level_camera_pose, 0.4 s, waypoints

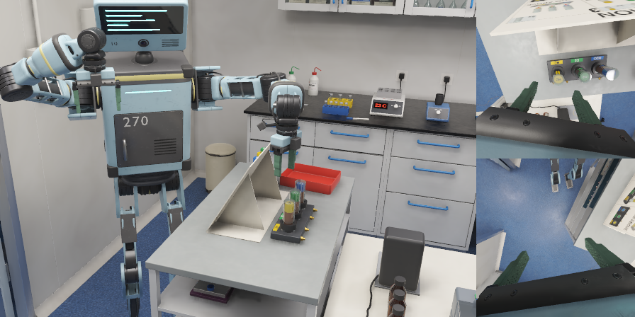R -430 408 1484, 0 100 0, 96 0 29, 110. L 157 592 1452, 0 100 1, 62 -1 79, 68. Base. Camera 840, 1 36 93, 100 -1 0
R393602621500600500596500529110 L539648613500600501562499579068 B500500500

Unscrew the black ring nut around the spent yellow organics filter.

L546667613500600500556500583068
